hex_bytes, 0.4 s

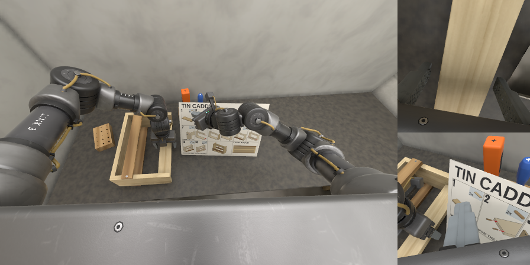R -18 504 405, -55 57 61, 74 0 67, 0. L -178 704 351, -8 100 -1, 99 8 8, 86. Base. Camera 766, 0 85 53, 100 0 0

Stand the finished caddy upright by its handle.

800800800800800800FFF8067FF8748017F4802387800800800
